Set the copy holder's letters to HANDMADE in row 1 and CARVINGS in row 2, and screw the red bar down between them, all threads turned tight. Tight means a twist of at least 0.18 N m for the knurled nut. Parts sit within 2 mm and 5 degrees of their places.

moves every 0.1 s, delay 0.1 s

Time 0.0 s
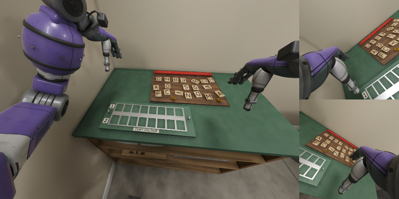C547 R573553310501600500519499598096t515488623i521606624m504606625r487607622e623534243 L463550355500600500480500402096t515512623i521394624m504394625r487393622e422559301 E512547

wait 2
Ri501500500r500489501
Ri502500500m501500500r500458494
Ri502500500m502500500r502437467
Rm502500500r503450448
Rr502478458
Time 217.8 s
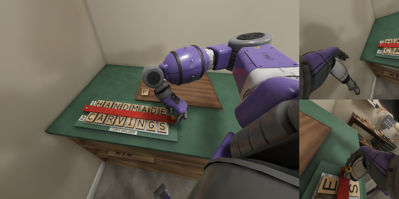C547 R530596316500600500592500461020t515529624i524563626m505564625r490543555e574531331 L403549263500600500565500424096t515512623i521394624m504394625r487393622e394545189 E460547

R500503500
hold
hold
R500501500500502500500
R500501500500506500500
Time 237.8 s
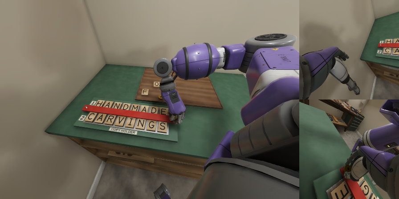C547 R530596316500600500535500406019t515529624i525564625m506563624r490540561e586530325 L403549263500600500565500424096t515512623i521394624m504394625r487393622e394545189 E460547

R500500500500553500500
R501500500500552500500t501511497r500501497
R500500500501552500500
R500500500501553500500t502512497m501497499e534499457
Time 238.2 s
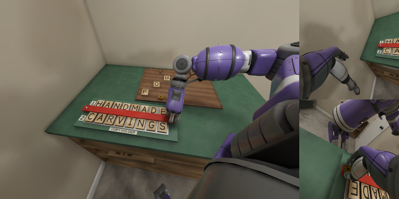C547 R530596316500600500461500408020t515529624i524564625m506563625r490541558e600530313 L403549263500600500565500424096t515512623i521394624m504394625r487393622e394545189 E460547

R500500500500551500500t503513496i498492498m501496498r500501499
R500500500500543501500t503511497i498493498m500497498e523500462
R500500500500532501500t503512497i498492498r500501499
R500500500500518500500t503514496m500495498r500501499
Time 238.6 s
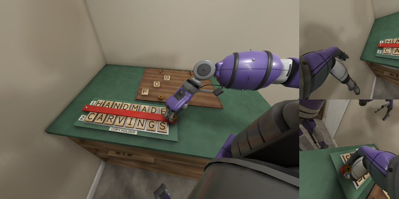C547 R530596316500600500410500456020t514529624i524564625m506563625r490542557e612530296 L403549263500600500565500424096t515512623i521394624m504394625r487393622e394545189 E460547

Rt502511497i499493498m500497499
hold
hold
R500500499500498500500t502508498i499495498m500498499
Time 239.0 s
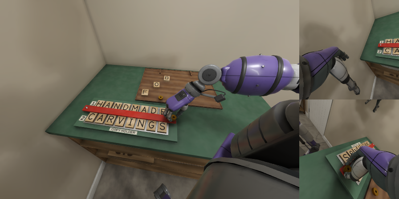C547 R530597316500600500404500471020t514529624i524564625m506563624r490543556e614530292 L403549263500600500565500424096t515512623i521394624m504394625r487393622e394545189 E460547

R500500500500494500500t501503500i500498500m500499500
R500500500500483500500t500499500i500501500m500501500
R500500499500472500500t500499500i500501500
R500500499500460500500t500498500i500502500m500502500
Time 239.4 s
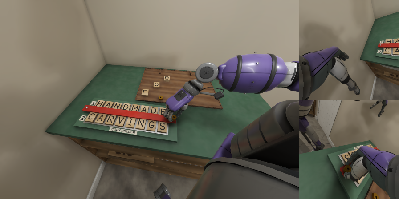C547 R530597316500600500414500449023t515527624i524565625m506565625r490543556e611530298 L403549263500600500565500424096t515512623i521394624m504394625r487393622e394545189 E460547

R500500500500452500500t500498500i500503500m500502500
R499500501500448500500
R499500500500448500500
R499500500500448500500i500501500m500501500r500499503
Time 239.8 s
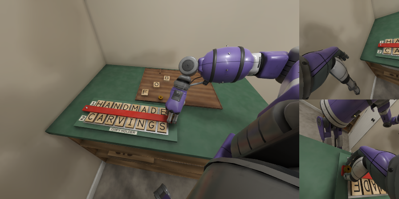C547 R530597316500600500461500408027t515525624i524568626m506566625r490543556e602530310 L403549263500600500565500424096t515512623i521394624m504394625r487393622e394545189 E460547

R500500500500448500500m500502500r500498506
R500500500500448499500r500497507e463499529
R500500500500449499500r500499505
R499500500501448500500r500500503
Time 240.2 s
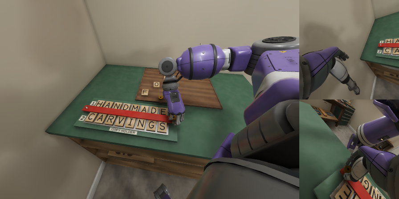C547 R530597316500600500545500411029t515525624i524569626m506568625r490540563e584530326 L403549263500600500565500424096t515512623i521394624m504394625r487393622e394545189 E460547

R500501499500448500500r500500502
R500500499500448500500r500500502e474499513
R500500500500449500500r500500502
R500500500500457500500
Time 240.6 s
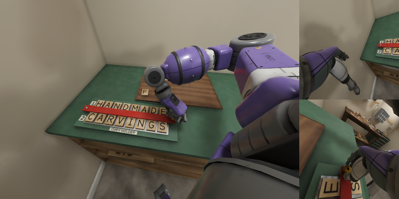C547 R530597316500600500590500457029t515525624i524569626m506568625r490540565e576531330 L403549263500600500565500424096t515512623i521394624m504394625r487393622e394545189 E460547

R500500500500469500500
R500500500500483500500
hold
hold
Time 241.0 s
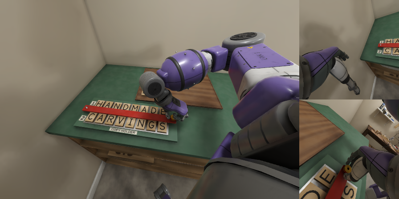C547 R530597316500600500600500495029t515525624i524569626m506568625r490540566e571531332 L403549263500600500565500424096t515512623i521394624m504394625r487393622e394545189 E460547

R500500500500503500500t500502500i500496500m500498500e498497500
R500500500500506500500t500505500i500494500m500496500
R500500500500517500500
R500500500500529500500t500501500i499494499m500496500
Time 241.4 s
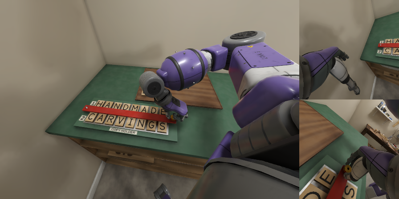C547 R530597316500600500599500489023t515527624i524565626m506566625r490540566e571530332 L403549263500600500565500424096t515512623i521394624m504394625r487393622e394545189 E460547

R500500500500540500500t500499500i499499500m500499501
R500500500500547500500t501506498i499495498m500498499r500500499
R499500499500552500500t502514497i499493498m500496498r500500497
R499500500500552500500t502518495i498490497m500493497e528499485
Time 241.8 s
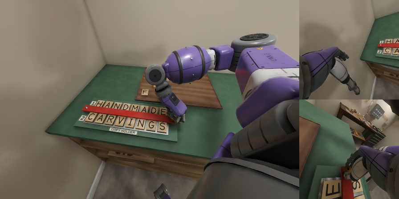C547 R530597316500600500568500427020t514529624i524564625m506563624r490540565e579531329 L403549263500600500565500424096t515512623i521394624m504394625r487393622e394545189 E460547

R500500500500552500500i498490497r500500497
R501500500500552500500i498489497r500500497
R501500500500552500500t504514496i498490497m500496498
R501500500500551500500t504516495i498490497r500500497
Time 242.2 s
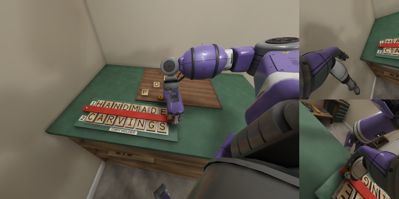C547 R529597316500600500506500400018t513529624i524563625m506562624r490540561e589531322 L403549263500600500565500424096t515512623i521394624m504394625r487393622e394545189 E460547

R501500499500551500500t505517495m500495498
R501500499500552500500r500501497e536501460 Le500500501
R501500499500552500500
R501500499500551500500
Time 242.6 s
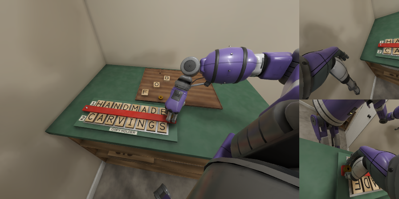C547 R530597316501600500436500423018t513530624i524563625m506562624r490541558e604530309 L403549263500600500565500424096t515512623i521394624m504394625r487393622e394545189 E460547

R501500499501543500500r500501498
R500500498501532500500
R500500498500517500500
hold
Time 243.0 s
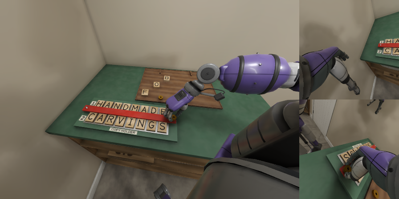C547 R530597316500600500405500469018t513529624i524563625m506562624r490542556e613529294 L403549263500600500565500424096t515512623i521394624m504394625r487393622e394545189 E460547

Rt506517495i498489497r500501500
R500500498501499500500
hold
hold
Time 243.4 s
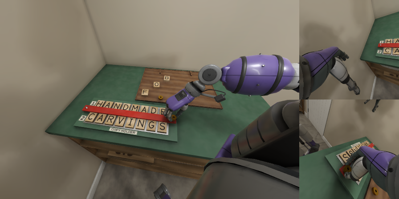C547 R530597316500600500404500472018t513529624i524563626m506562624r490543556e614529292 L403549263500600500565500424096t515512623i521394624m504394625r487393622e394545189 E460547

R500500498500497500500t505513497i498492498m500496499
R500500498500493500500t502504499i499497499m500499499e498504504
R500500498500482500500t500499500i500501500m500501500
R500500498501470499500t500499500
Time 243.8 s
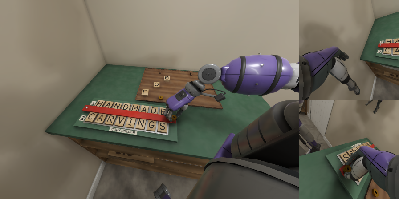C547 R530597316499600500406499466020t514528624i524564626m506563624r490543556e614530293 L403549263500600500565500424096t515512623i521394624m504394625r487393622e394545189 E460547

R500501499501459499500t500499500i500502500m500502500
R500501499500451500500t500498500i500502500m500502500
R500500499499448500500t500497500i500503500m500503500
R499500500500447500500
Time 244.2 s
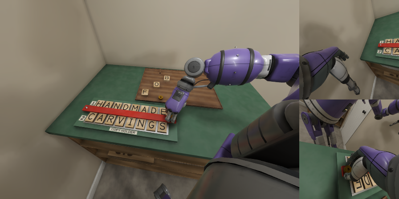C547 R530597316500600500444500417026t514525624i524567626m506565624r490543556e606530306 L403549263500600500565500424096t515512623i521394624m504394625r487393622e394545189 E460547

R499500500500448500500m500501500
R499500500500447500500i500502500r500499503e463498534
R500500500501448500500t501501500m500501501r500499505
R500500500501449500500t501501500r500499505
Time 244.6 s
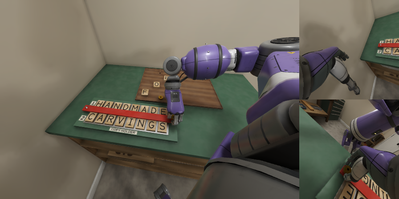C547 R530597316499600500527500404029t514524624i524569626m506567625r490542558e588530324 L403549263500600500565500424096t515512623i521394624m504394625r487393622e394545189 E460547

R500501499500448499500i500500499r500499505
R500500500500448500500m500501500r500499504
R500500500500447500500i500499500r500499504
R500500500500449500500e478500510
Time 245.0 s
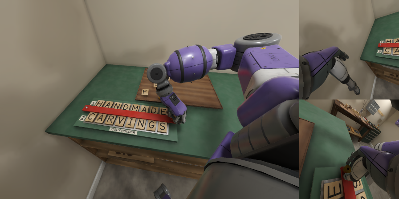C547 R530597316500600500581500441029t514525624i524569625m506568625r490541564e578530329 L403549263500600500565500424096t515512623i521394624m504394625r487393622e394545189 E460547

R500500499500458500500
R500500499500468500500
R500500500500483500500
hold
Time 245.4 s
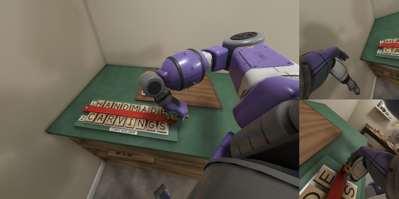C547 R530597315500600500600500493029t514525624i524569626m506569625r490541565e571531332 L403549263500600500565500424096t515512623i521394624m504394625r487393622e394545189 E460547

R500500500
hold
Rt501503500i500496500m500497500
R500500500500502500500t501505500i500494500m500495500
R500500500500506500500i500493500m500495500
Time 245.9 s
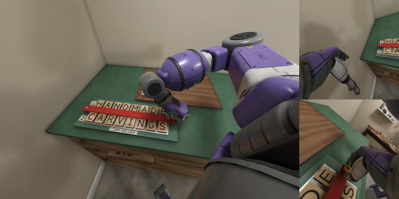C547 R530597315500600500600500495028t515525624i524568626m506568625r490541565e571531332 L403549263500600500565500424096t515512623i521394624m504394625r487393622e394545189 E460547

R500500500500516500500t500504500i500499499m500495500
R500500500500528500500t500499500m500495500e507497497
R500501500500541500500m500495500
R500500500500548500500t501504499i499497499m500499499
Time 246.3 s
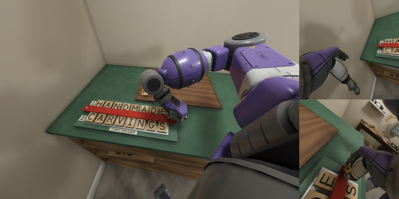C547 R530597315500600500594500465022t514527625i524566625m506562626r490541565e574530331 L403549263500600500565500424096t515512623i521394624m504394625r487393622e394545189 E460547

R500500500500551500500t501512497i499494499m500497498r500500499
R500500501500553500500t502519495i499492498m500494496r500500497
R500500501500553500500t503520494i499492498m500492496
R501500500500552500500t504519495r500500497
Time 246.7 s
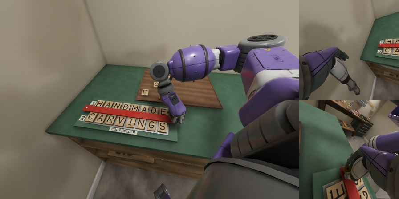C547 R530597315500600500553500415019t513528624i524564625m506562625r490541564e582531327 L403549263500600500565500424096t515512623i521394624m504394625r487393622e394545189 E460547

R501499500500551500500t505518495r500500497
R502499500500552500500m499493497
R502500499500553500500r500500497
R502500499500553500500e536500459 Le500500501
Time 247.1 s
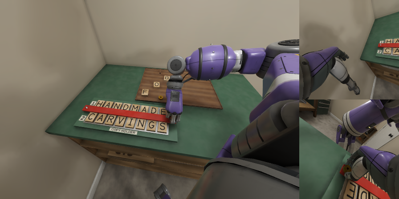C547 R529597316500600500480500402019t513529624i524563625m506562625r490541560e596531317 L403549263500600500565500424096t515512623i521394624m504394625r487393622e394545189 E460547

R502500498500552500500t506518495i498492498r500501497
R502500498500551500500
R502499497500543500500
R501499497500531501500r500501499e514501471
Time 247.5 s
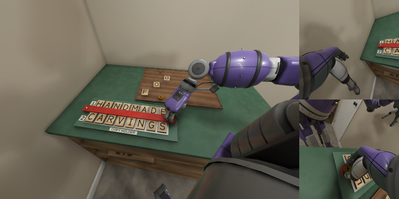C547 R529597316501600500417501444019t513529624i524564625m505562625r490542557e610530300 L403549263500600500565500424096t515512623i521394624m504394625r487393622e394545189 E460547

R501500497500518501500
hold
hold
R500500497
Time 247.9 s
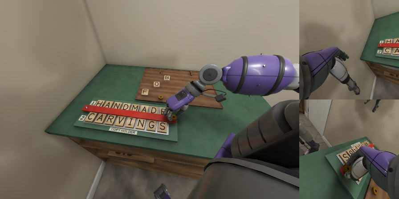C547 R530597316499600500404499472019t513529624i523564625m505562625r490543556e614530292 L403549263500600500565500424096t515512623i521394624m504394625r487393622e394545189 E460547

R500500499500500500500
hold
R500500499
hold
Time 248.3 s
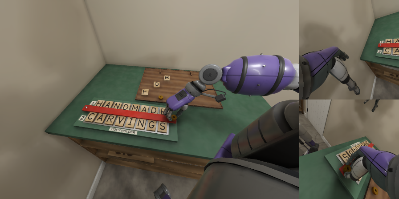C547 R530597316499600500404499472019t514529624i523564625m505562625r490543556e614530292 L403549263500600500565500424096t515512623i521394624m504394625r487393622e394545189 E460547

R500500500500500500500
hold
Ri499490497m500493498
hold
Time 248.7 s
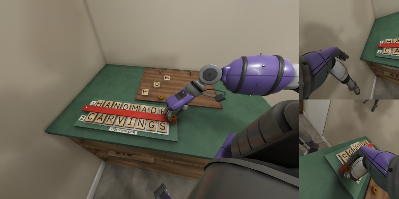C547 R530597317499600499404499473019t515529624i523564626m506561625r490543556e614530292 L403549263500600500565500424096t515512623i521394624m504394625r487393622e394545189 E460547

Rt503516495m500494498
R500500498500498500500t501508498i499495499m500497499
R500500496500495499500t499500500i499500500m500500499
R500500496500487499500t500499500i500501500m500501500
R500500497500476500500t501499500i500502500m500502500
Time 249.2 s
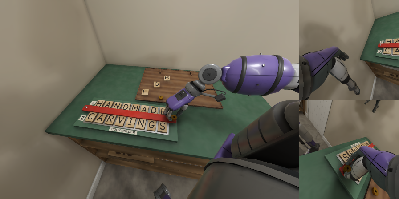C547 R530597316500600500405500470020t514528625i524564626m505562625r490543556e614530292 L403549263500600500565500424096t515512623i521394624m504394625r487393622e394545189 E460547

R500500499500464500500t501499500i500503500m500502500
R500500500500454500500t501498500i500504500m500503500
R500500500500449500500t500497499m500504499
R499500500500448500500
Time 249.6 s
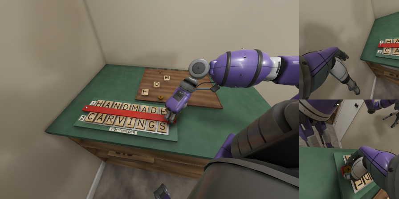C547 R530597315500600500437500422027t515525625i524568626m505565625r490543556e604530308 L403549263500600500565500424096t515512623i521394624m504394625r487393622e394545189 E460547

R499500500500448500500t500499500m500501500
R500500500500448500500m500501500r500499504
R500500500500447500500t500501501r500499505e464500530
R500500500501447500500t500501500m501501500r500499505
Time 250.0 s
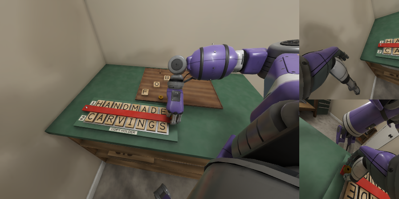C547 R530597315500600500499500400030t515523624i524569626m505568625r490542557e593531319 L403549263500600500565500424096t515512623i521394624m504394625r487393622e394545189 E460547

R500500500501448500500r500499505
R500501500500448500500r500499505e469499518
R500500500500449500500
R500500500500448500500
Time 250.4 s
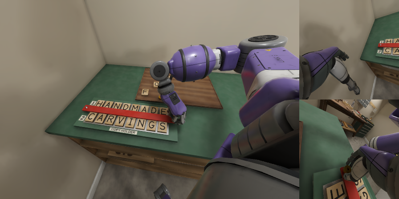C547 R530597316500600500569500428029t515524624i524569626m506568625r490541564e580531328 L403549263500600500565500424096t515512623i521394624m504394625r487393622e394545189 E460547

R500500500500454499500
R500500500500463500500e486498505
R500500500500478500500
R500500500500491500500
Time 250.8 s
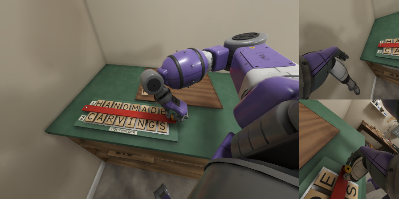C547 R530596316500600500599500487029t515524624i524569626m506568625r490540566e572530332 L403549263500600500565500424096t515512623i521394624m504394625r487393622e394545190 E460547

hold
hold
R500500500500502500500t500503500i500496500m500497500
R500500500500506500500t500505500i500494500m500496500
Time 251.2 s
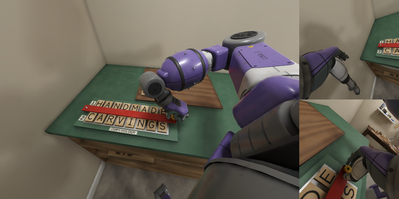C547 R530597316500600500600500495029t515524624i524569626m506568625r490540566e571530332 L403549263500600500565500424096t515512623i521394624m504394625r487393622e394545189 E460547

R500500500500517500500t500505500i500494500m500496500
R500500500500529500500t500505500m500496500e507497497
R500500500500540500500t501500500i500499500m500496501
R500500500500547500500m500495500
